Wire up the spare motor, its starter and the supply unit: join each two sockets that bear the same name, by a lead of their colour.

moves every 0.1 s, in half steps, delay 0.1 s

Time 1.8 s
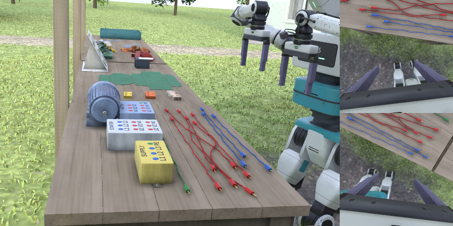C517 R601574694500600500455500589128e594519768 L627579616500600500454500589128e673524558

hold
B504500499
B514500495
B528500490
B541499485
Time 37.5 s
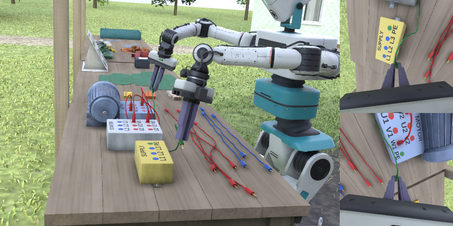C517 R488607699475596509411473537011e548537757 L515604532477596482574529561012e606540534

R484464466453528517500 L462474541539470531500
R479466465453528517500 L460476542539470531500
R475470464453528517500 L456480543538470529500
R472478463453528517500 L455484541538470529500e523516488
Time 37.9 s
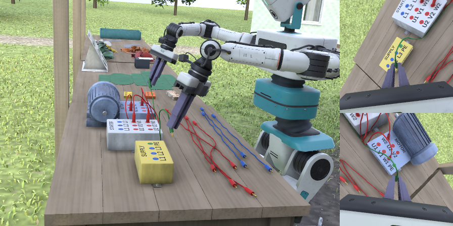C517 R484599692461591483425480563011e555541765 L507598541458591502551522583012e610543531

R470490462453528517500e522516526 L455490541539470531500e523520488
R470502462457526515500 L456500543537472532500e521530486
R479526469468520511500 L459522540530478525500e508532493
R486548479479512507500 L463544534523484517500
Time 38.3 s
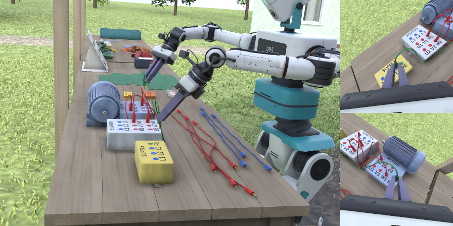C517 R478598683446576464441496581011e558545769 L497597550438577514528506596012e613549529

R492550490489506504500 L478550521512490509500
R499544496 L493548509
R500530500 L499536503
R500520500 L500526500
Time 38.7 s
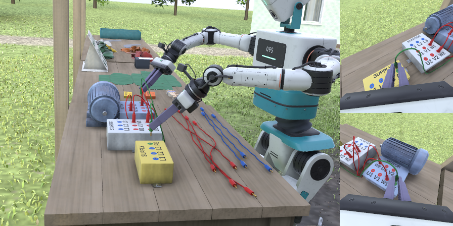C517 R476609681442572461445500583011e557548769 L493608554432572516522500597012e612554530

R500512500 L500514500
hold
hold
hold
hold
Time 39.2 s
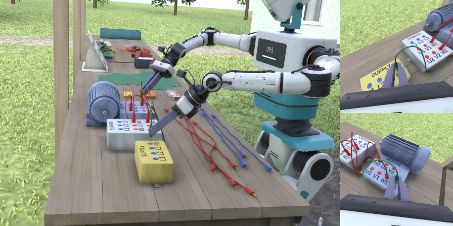C517 R476610681443572462445500583011e557549768 L493610554433572516522500597012e612555530

R502504499499500503500 L503504501501500504500
R504508499 L503508503
R502512499499500503500 L503512501501500504500
R500512500 L500512500
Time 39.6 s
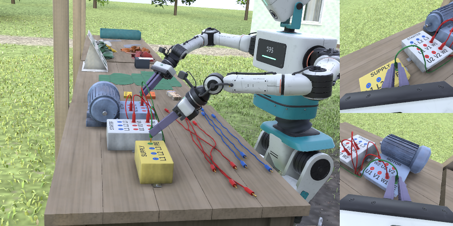C517 R477612681441571461445500583011e557549769 L494612554431570516522500597012e614556529

R501512502 L500512500
R501512502 L500512500
R500514500 L500514500
R500516500 L500516500
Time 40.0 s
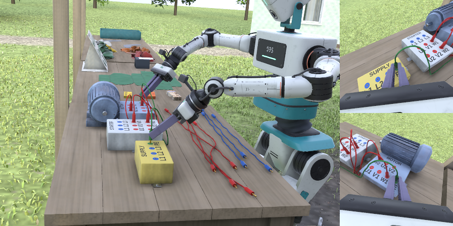C517 R477614681441570461445500583011e557550769 L493614554430570516522500597012e614557529

hold
hold
hold
hold
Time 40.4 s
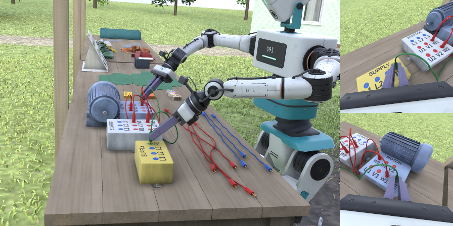C517 R477615681441570461445500583011e557551769 L493615554430570516522500597012e614557529

hold
R503516501 L503518501
R503528501 L504530501
R504536501 L504536501
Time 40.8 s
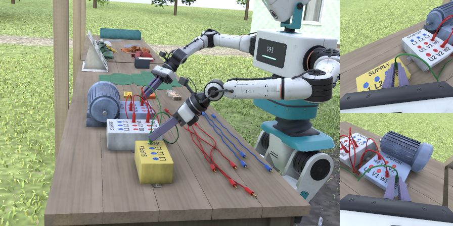C517 R477616681440569460445500583011e557551769 L493616554429569516522500597012e614558529

R507544502 L507546502e499508503
R509548501 L507554502e497508503
R510550503 L510554503
L510552503
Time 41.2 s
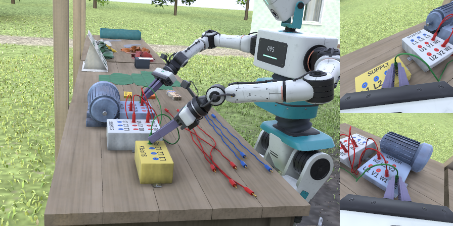C517 R477617681437566459445499583011e558552769 L493617554427566516522501598012e614559529

R510548503 L510550503
R507536502 L509538501
R505522502 L507524502
R504508501 L504508501
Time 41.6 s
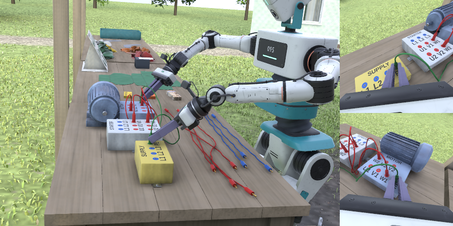C517 R477617681439568460445500583011e558552769 L493617554428567516522500597012e614559529

R502496499 L503496501
R502492499 L503494501
hold
hold
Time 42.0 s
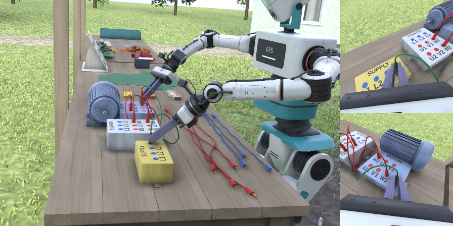C517 R477617681441571461445500583011e557551768 L493617554430570516522500597012e613558530

R502494499501498502511 L503496501499500498510
R502496499
R500498500 L503498501500502500500
L502502499
L499502498500500500500
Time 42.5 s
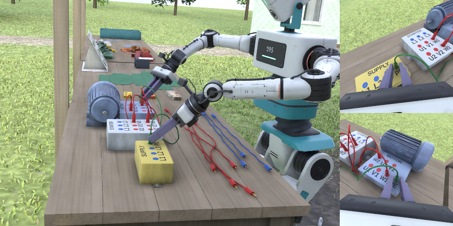C517 R477617681441571461444499583022e557551768 L494617554431570516523500597022e613558530

R503496501 L502496499
R513480508e511488513 L515482499
R525464517 L530466494
R536452523 L543452489499500498500
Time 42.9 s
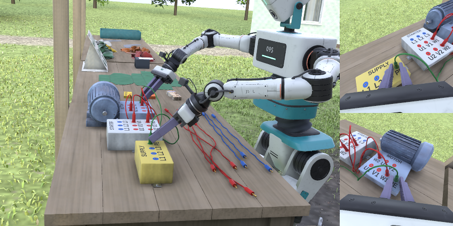C517 R478614683441571461444499583022e560549771 L495614554431570516523500597022e617556528

R541444526505498496500 L549444489496502495500
R540432528520488491500 L549432489488510483500
R543428525536478487500 L548430487479516471500
R554440508543472485500 L554440485472520463500e476442511
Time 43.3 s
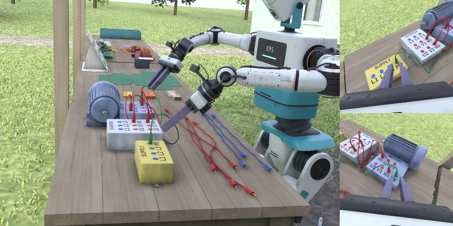C517 R487601688446577465440493579022e564545774 L506601551437576514527504596022e621548525

R563458492548470481500 L563458480469522460500e476440515
R570480475550470480500e441452436 L570480471468522458500e478452514
R571498462551470482500e433446420 L573498466468520456500e478468516
R569510454551468482500e432446403 L572508464468520456500
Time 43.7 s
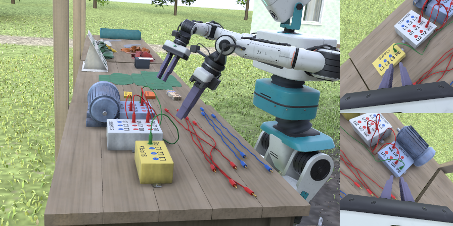C517 R501593686463592485422478559022e553536763 L520593546463593503545515588022e617538528

R568520453550470480500 L572518464468522458500
R565524451548470481500 L572522464468522458500
R565526451548470481500 L572526464468522458500
R564524454549470483500 L571526466468522458500
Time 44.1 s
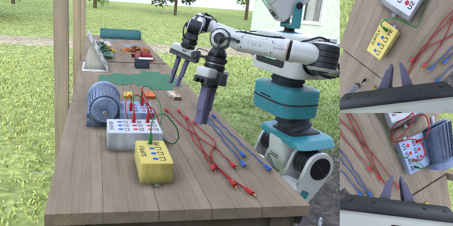C517 R516597675477596514408473529022e540528737 L536597538492598483563519575022e613535531

R564524452549470483500e476484354 L570526464466520459500
R565526451548470481500e494474347 L568526465466520459500
R564528454548470481500e513472340 L568530465468522458500
R562534455547470483500e528486339 L565536468469522460500
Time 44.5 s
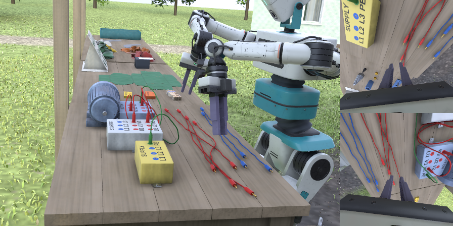C517 R529603665483588544402482499022e538523703 L551603530516589458579513560022e610535533

R557544458545470484500e536514349 L561544468470520462500
R547554466538474487500e531542379 L549552472475516466500
R536560477528482490500e522556414 L539558478482512474500
R521558488514490493500 L525556487489506487500
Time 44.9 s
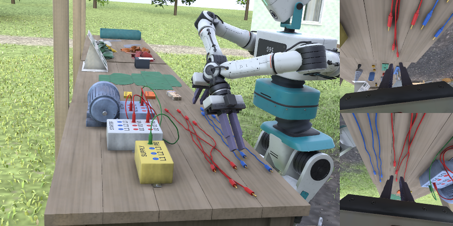C517 R541613657481572567403497476022e544531676 L563613524531572438589502546022e606540534

R509554497 L513552493496502495500
R503542501500498500500 L505540496
R499528503 L501528497
R500514500 L501514497
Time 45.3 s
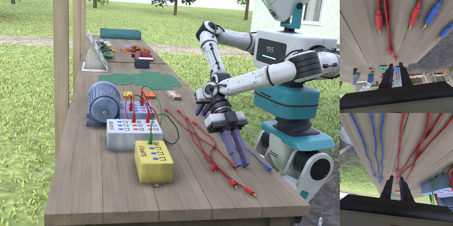C517 R543623656481569569404501473022e545538673 L566623522533569435590499544022e604545535

hold
R500500500
hold
R499502503 L499502498
R494520519 L504520482
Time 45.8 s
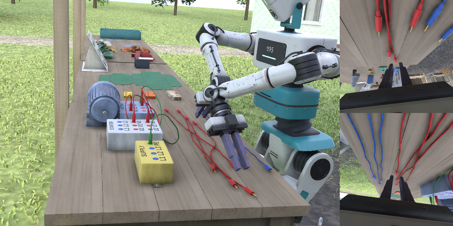C517 R543624656481570569404500473022e544538673 L566624522532569435590500544022e604545535

R491540539 L510540462501498502500
R486546552 L519546451
R486540552e485508529 L523540451e518508485
R493526534 L518528468500500500500e512506492
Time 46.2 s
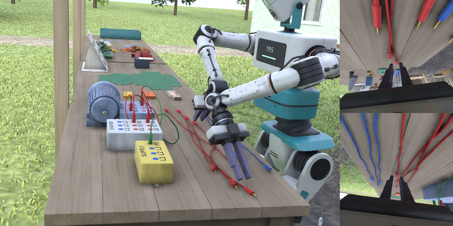C517 R540632665481570569404500473022e541541679 L568632513533570436589500545022e608549532

R499514515 L506514487
R501512504 L501512497
R500514500 L500512500
L500508500
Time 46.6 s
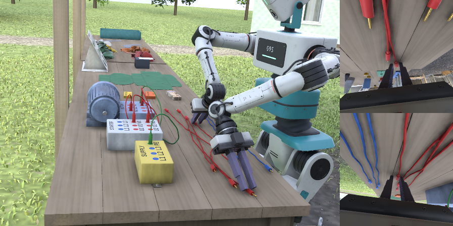C517 R540636668481570569404500473022e540542679 L570636510533570436589500545022e608550532

R500502500
R500502500498500501478 L500502500500500500478
hold
hold
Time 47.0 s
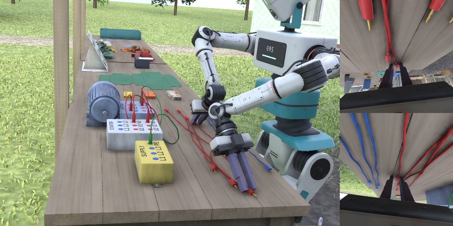C517 R540636668480570569404500473019e540542679 L570636510533569436589500545021e608550532

hold
hold
hold
R499486498 L499482503
R498470494 L498460507
